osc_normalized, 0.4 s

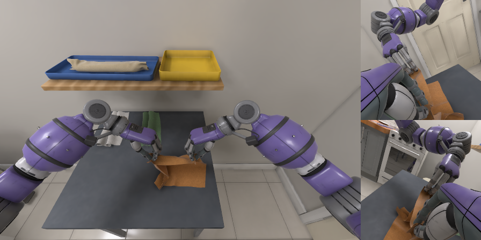R 422 -53 126, -18 19 -96, 3 98 19, 0, tips 15 44 123, 21 56 125, 4 54 125, -13 51 122. L 422 101 126, -18 -19 -96, -4 98 -18, 0, tips 16 -42 123, 21 -56 125, 5 -55 125, -13 -52 122. Base. Head 0 45. Camera 167 0 560, 71 0 -70, 0 -100 0

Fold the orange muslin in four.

[-0.270, 0.048, 0.300, -0.127, 0.232, 0.039, 1.00, 0.000, 0.000, 0.000, 0.000, 0.000, 0.000, 0.000, 0.000, 0.000, 0.000, 0.000, 0.000, -0.270, 0.051, 0.299, 0.117, 0.224, -0.039, 1.00, 0.000, 0.000, 0.000, 0.000, 0.000, 0.000, 0.000, 0.000, 0.000, 0.000, 0.000, 0.000, 0.000, 0.000, 0.000, 0.000, 0.000]
